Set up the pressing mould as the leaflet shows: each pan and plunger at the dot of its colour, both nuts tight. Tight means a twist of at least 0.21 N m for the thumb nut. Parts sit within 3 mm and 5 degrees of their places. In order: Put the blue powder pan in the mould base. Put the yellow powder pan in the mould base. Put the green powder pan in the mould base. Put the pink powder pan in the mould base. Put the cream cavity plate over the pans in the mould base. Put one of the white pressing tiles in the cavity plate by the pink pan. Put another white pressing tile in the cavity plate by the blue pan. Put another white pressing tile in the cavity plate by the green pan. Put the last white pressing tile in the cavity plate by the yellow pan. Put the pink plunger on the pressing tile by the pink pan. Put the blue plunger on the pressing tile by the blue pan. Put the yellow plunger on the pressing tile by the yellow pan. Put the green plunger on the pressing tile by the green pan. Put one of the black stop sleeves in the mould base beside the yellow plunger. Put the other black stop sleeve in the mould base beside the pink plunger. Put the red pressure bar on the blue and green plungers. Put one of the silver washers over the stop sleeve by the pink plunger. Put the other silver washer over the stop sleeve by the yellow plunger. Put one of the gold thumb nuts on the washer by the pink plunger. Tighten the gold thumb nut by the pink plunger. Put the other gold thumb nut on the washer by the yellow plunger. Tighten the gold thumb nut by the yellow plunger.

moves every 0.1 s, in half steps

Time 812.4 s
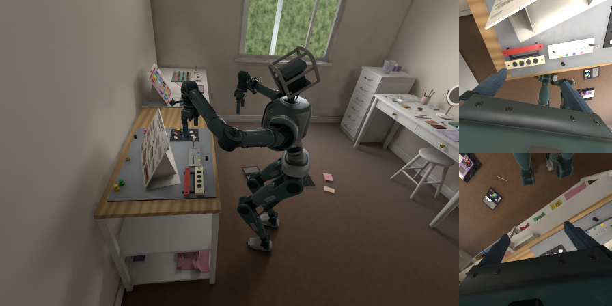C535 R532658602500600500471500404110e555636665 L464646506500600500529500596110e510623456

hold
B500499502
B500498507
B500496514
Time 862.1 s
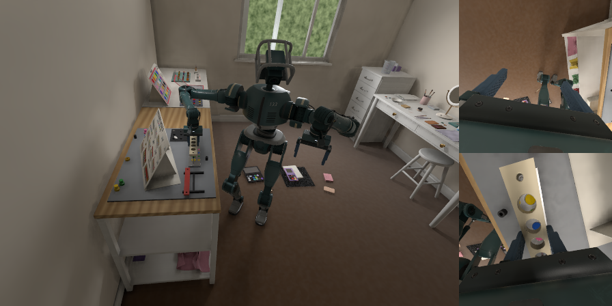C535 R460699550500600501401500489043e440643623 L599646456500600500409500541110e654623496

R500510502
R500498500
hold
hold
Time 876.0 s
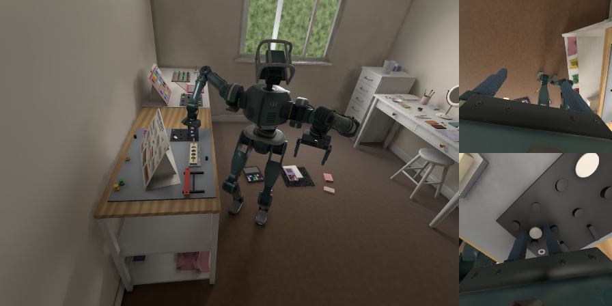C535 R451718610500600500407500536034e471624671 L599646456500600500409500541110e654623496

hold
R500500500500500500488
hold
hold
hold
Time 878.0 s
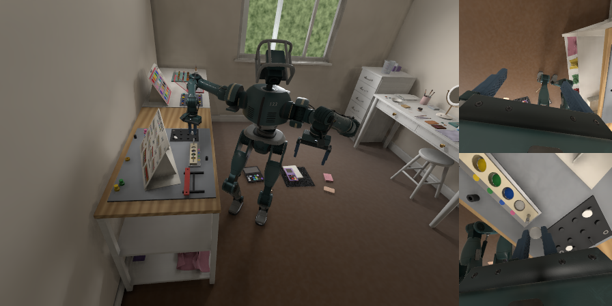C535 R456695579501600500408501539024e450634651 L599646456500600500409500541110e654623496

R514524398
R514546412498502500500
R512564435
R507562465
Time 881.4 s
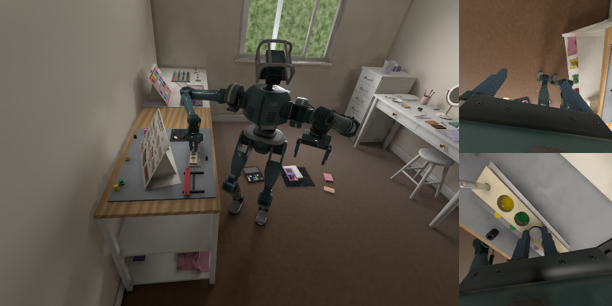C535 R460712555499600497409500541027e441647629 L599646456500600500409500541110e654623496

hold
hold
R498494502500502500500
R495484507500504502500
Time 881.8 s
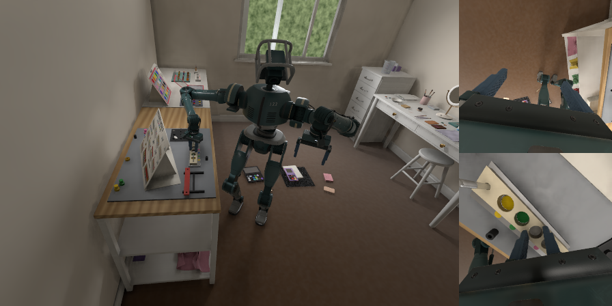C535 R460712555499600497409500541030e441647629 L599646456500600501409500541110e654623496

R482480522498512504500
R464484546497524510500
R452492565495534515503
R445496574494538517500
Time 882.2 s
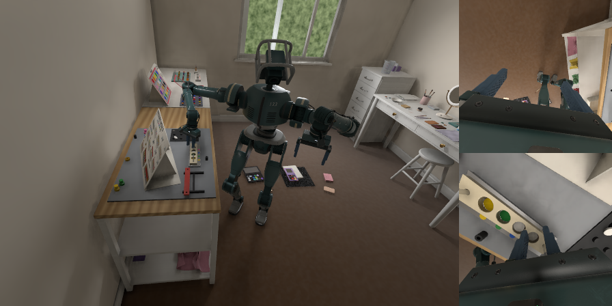C535 R453709564491600496417495556033e444640640 L599646456500600501409500541110e654623496

R441498576492538517500e540450579
R443498576490538517500e545452574
R441498576488540517500e551454569
R443500576487538515500
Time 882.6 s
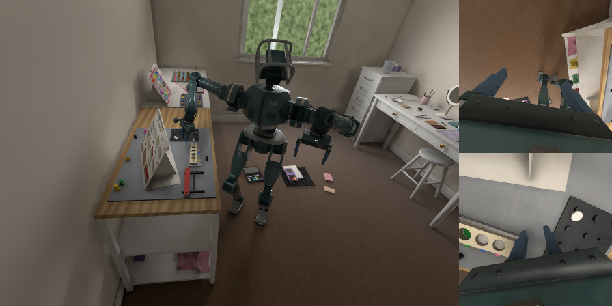C535 R440708581477597493439491579033e454629656 L599646456500600500409500541110e654623496

R443504574487536515500
R446506569485534515500
R455510559487528513500
R471514537493518509500
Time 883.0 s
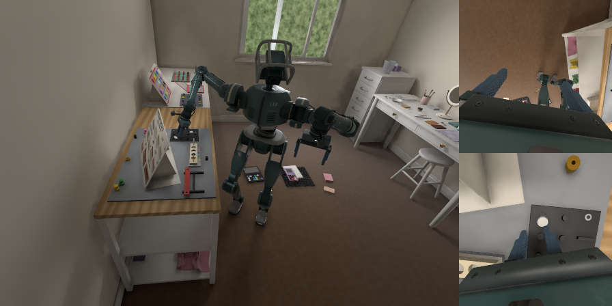C535 R428710596464593491462495592033e465622665 L599646456500600500409500541110e654623496

R486512517496510504500
R495506507
hold
hold
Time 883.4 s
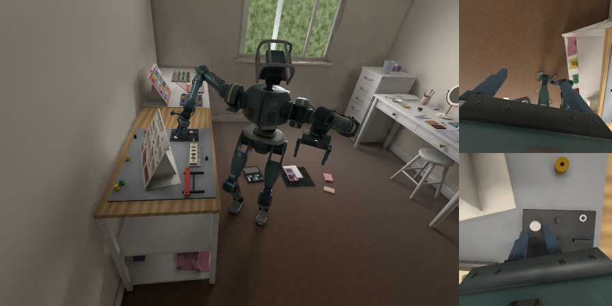C535 R426711599462592491466495594033e465622666 L599646456500600500409500541110e654623496

hold
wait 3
R496514498500502498500
R490526497500504498500
R488528497
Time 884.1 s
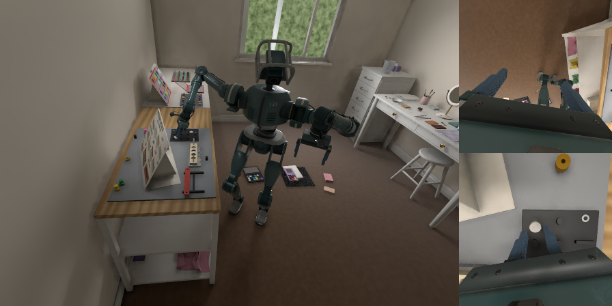C535 R425714598463592491467496594033e463623664 L599646456500600500409500541110e654623496

R490522497
R496512498
hold
hold
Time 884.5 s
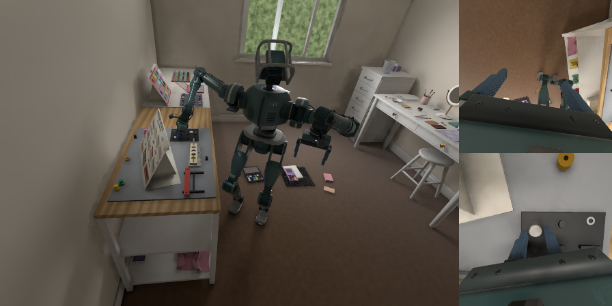C535 R424717598463592491468496594033e462624663 L599646456500600500409500541110e654623496

R500500500500500500488
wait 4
R500500500500500500496
hold
hold
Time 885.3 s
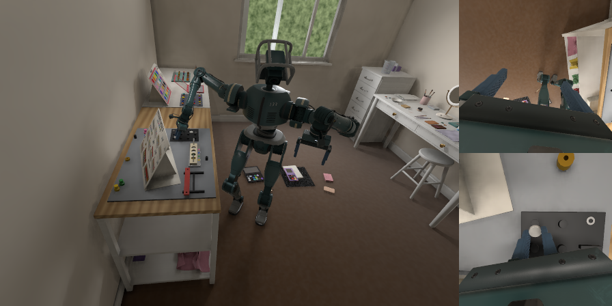C535 R424717598463592491468496594024e462624663 L599646456500600500409500541110e654623496

R500484498
R503470494502498500500
R520462474505492493500
R536464452511486487500
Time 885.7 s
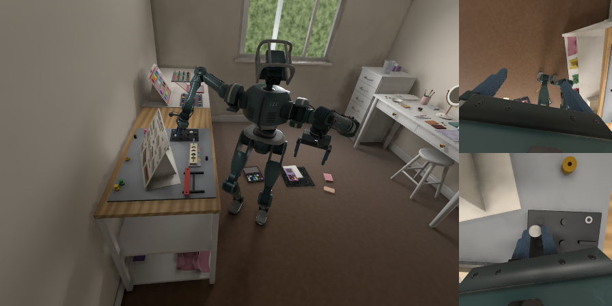C535 R427711594466594493463494593024e462624663 L599646456500600500409500541110e654623496

R548476433513482485500
R555488424512480483500
R557496422514478481500
R557500422514478481500
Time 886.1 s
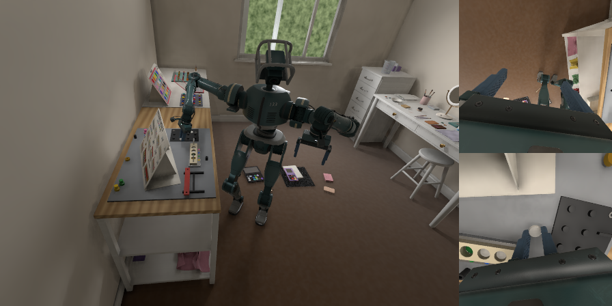C535 R439708577480598498448491585024e452631653 L599646456500600500409500541110e654623496

R557502420512478479500
R557500422510476479500
R557500422508476481500
R557502422508478481500e473548408
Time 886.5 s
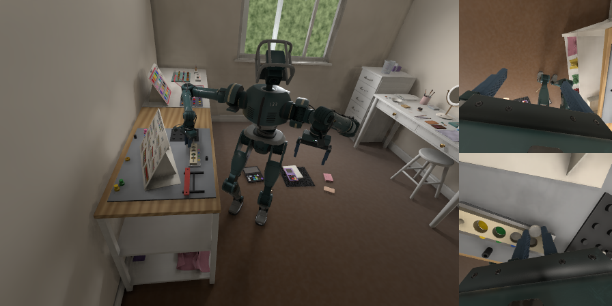C535 R452708560495600504432494573024e443644635 L599646456500600500409500541110e654623496

R555504424508478479500e481542409
R548506433506480481500e490536417
R536510452503486488500e496524440
R519514472501492492500
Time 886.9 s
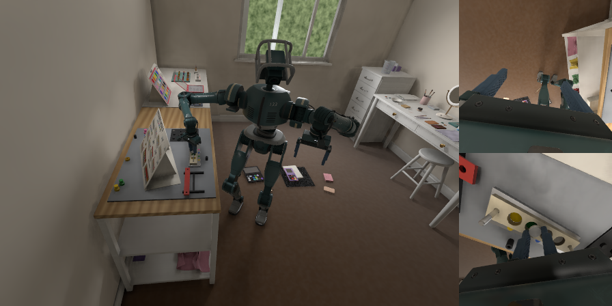C535 R461710547506599508423499564024e440651617 L599646456500600501409500541110e654623496

R507510489
hold
hold
R500500502
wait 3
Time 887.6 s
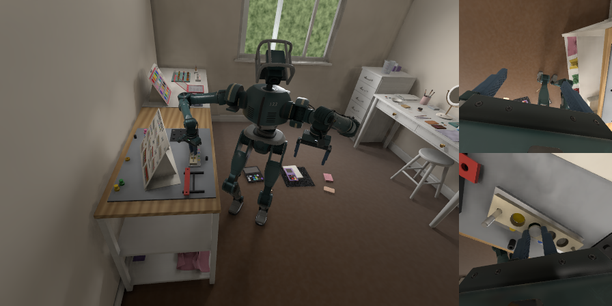C535 R461711547507599508423500563024e440652615 L599646456500600500409500541110e654623496

R500504500
R500506500498500502500
R500506500
R500504500
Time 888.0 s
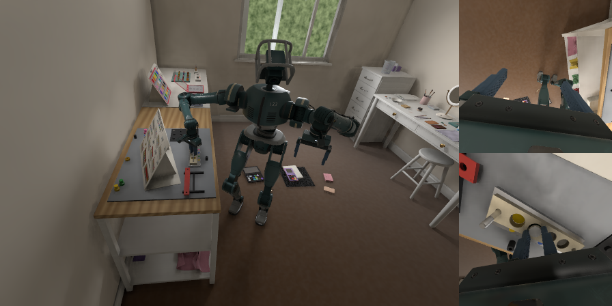C535 R461712547506600508423500563024e440652616 L599646456500600500409500541110e654623496

R500504498
hold
R500500500
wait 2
R500500500500500500515
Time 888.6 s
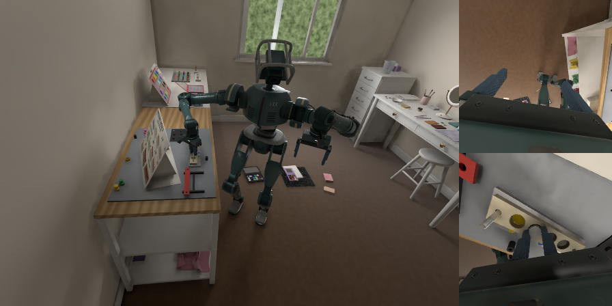C535 R461712546506600508423500563024e440653615 L599646456500600500409500541110e654623496

R500500500500500500507
hold
hold
R498490502
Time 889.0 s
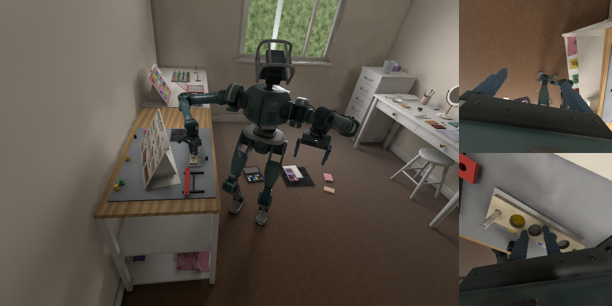C535 R461712547506600508423500563031e440653616 L599646456500600500409500541110e654623496

R496476504
R486468521500506500500
R469474551500514498500
R455482575500520498505
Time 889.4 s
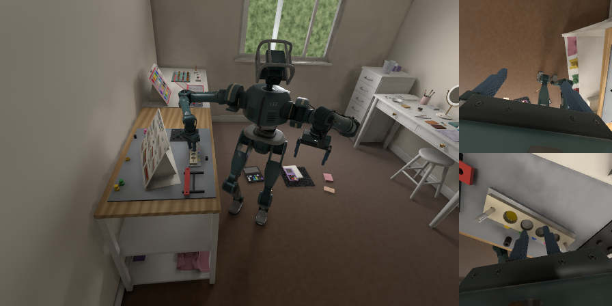C535 R459707550507600507425500566031e440649623 L599646456500600501409500541110e654623496

R448492585500522500500
R450500587500522500500
R454500591500522500500
R463500596502522498500
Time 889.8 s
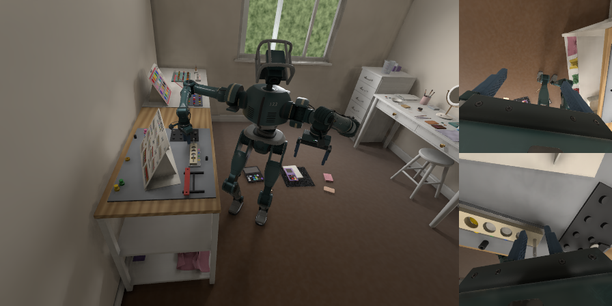C535 R447706572508600505439501579036e446638643 L599646456500600501409499541110e654623496

R473500599502524498500
R483500600500524500500e555452575
R496500601500524500503e563454574
R508500600502524498500e567456566
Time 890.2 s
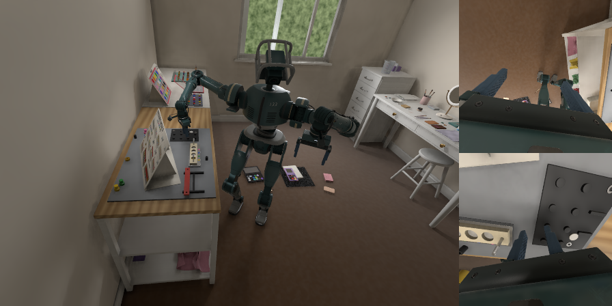C535 R443706594510599504454501589036e458627660 L599646456500600501409500541110e654623496

R514500601502522498500e572456559
R517504597502522500494e573462553
R517512595502522500500
R513522573502516498500
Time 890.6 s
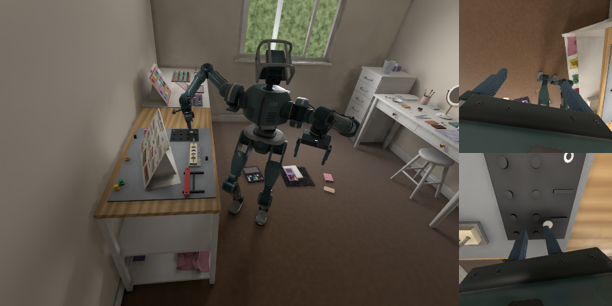C535 R447707616511599503470501596033e474618672 L599646456500600500409500541110e654623496

R508528541502508498500
R504524518500504500500
R501512506
hold
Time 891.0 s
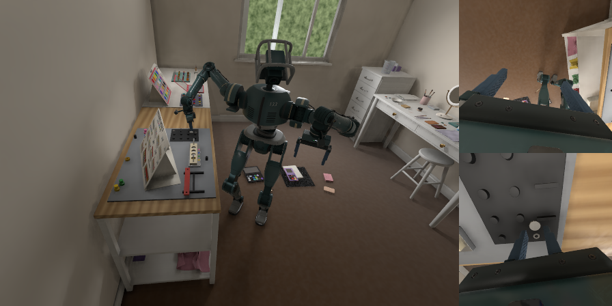C535 R448712622512599502475501597033e477617673 L599646456500600501409500541110e654623496

hold
hold
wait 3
R502514500
R504528500
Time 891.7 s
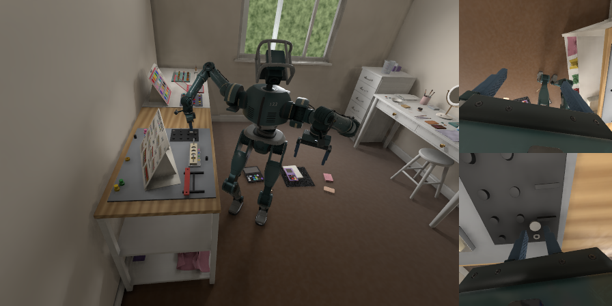C535 R448713621512599502475501597033e476617673 L599646456500600500409500541110e654623496

R502530500502498500500
R502524502
R502514500500500500500
R500504500
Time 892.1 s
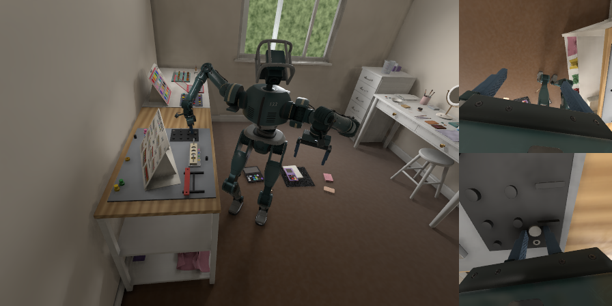C535 R448718621512599503474500597033e473618671 L599646456500600501409500541110e654623496

hold
R500500500500500500489
hold
hold
hold
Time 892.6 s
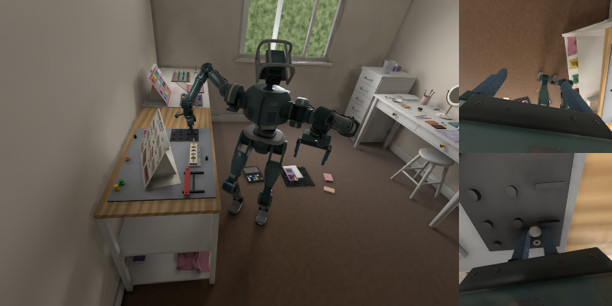C535 R448718622512599503474500597024e473618671 L599646456500600500409500541110e654623496

R500500500500500500496
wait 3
R500482500e513500509
R500462496
R496446478500496500500
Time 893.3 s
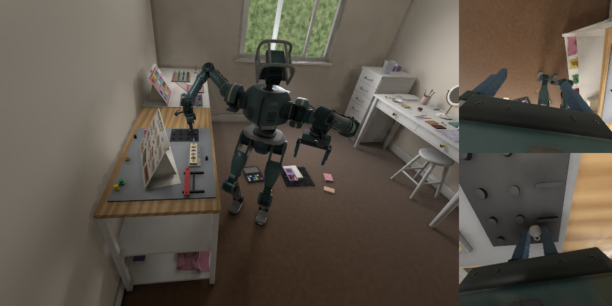C535 R448713621512599503474500597024e476618672 L599646456500600500409500541110e654623496

R491442453500490500500
R487462425500484500500
R485486405500482500500e430536459
R484498395500480500500
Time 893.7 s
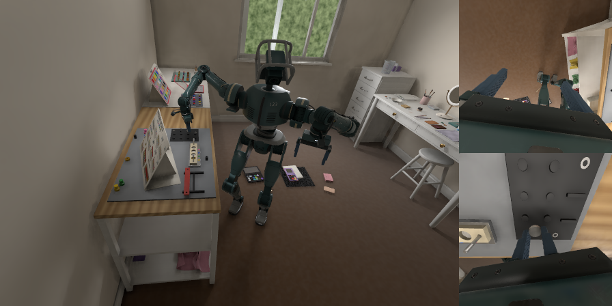C535 R445705603512599504462500593024e467621667 L599646456500600500409500541110e654623496

R484500395500478500500
R492500396500478500500
R500500394498478500500
R510502395498478502500
